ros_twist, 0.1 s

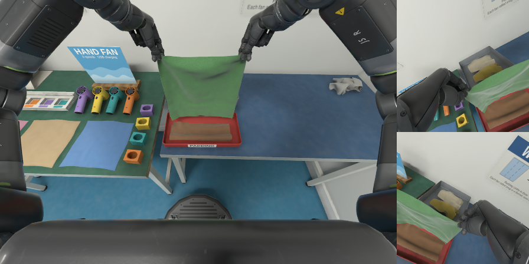R 502 -138 1144, 0 21 -98, 100 0 0, 0, tips 18 50 124, 24 56 127, 5 35 117, -10 42 56, -22 42 51. L 503 122 1143, -1 -21 -98, -100 0 1, 0, tips 17 -49 122, 26 -53 126, 5 -36 118, -10 -43 56, -22 -42 51. Base. Head 0 55. Camera 83 0 1374, 54 0 -84, 0 -100 0

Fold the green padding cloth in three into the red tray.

right_twist: {linear: {x: -0.101, y: -0.001, z: -0.001}, angular: {x: 0.00, y: 0.00, z: 0.00}}
right_gripper: {position: 0.000}
right_thumb: {thumb_x: 0.000, thumb_y: 0.000, thumb_z: 0.000}
right_index: {index_x: 0.000, index_y: 0.000, index_z: 0.000}
right_middle: {middle_x: 0.000, middle_y: 0.000, middle_z: 0.000}
right_ring: {ring_x: 0.000, ring_y: 0.000, ring_z: 0.000}
right_little: {little_x: 0.000, little_y: 0.000, little_z: 0.000}
left_twist: {linear: {x: -0.103, y: -0.001, z: -0.002}, angular: {x: 0.00, y: 0.00, z: 0.00}}
left_gripper: {position: 0.000}
left_thumb: {thumb_x: 0.000, thumb_y: 0.000, thumb_z: 0.000}
left_index: {index_x: 0.000, index_y: 0.000, index_z: 0.000}
left_middle: {middle_x: 0.000, middle_y: 0.000, middle_z: 0.000}
left_ring: {ring_x: 0.000, ring_y: 0.000, ring_z: 0.000}
left_little: {little_x: 0.000, little_y: 0.000, little_z: 0.000}
cmd_vel: {linear: {x: 0.000, y: 0.000}, angular: {z: 0.00}}
head: {pan: 0.00, tilt: 0.00}
